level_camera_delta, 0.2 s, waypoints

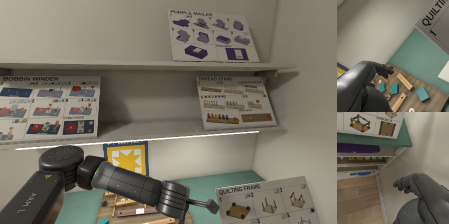R 460 467 16, -14 97 -21, 53 26 81, 96, tips 15 -12 123, 21 106 124, 4 106 125, -13 107 122, -28 104 102. L 54 465 411, 3 99 14, -23 14 -96, 96, tips 15 12 123, 24 -105 124, 6 -106 125, -10 -40 66, -22 -39 60. Base. Head 24 13. Camera 670, 0 22 98, 100 0 0

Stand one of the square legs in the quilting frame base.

R500500500500500500500 L500500500500500500500t500500500i499500500m500500500r500500500l500500501 B513487490
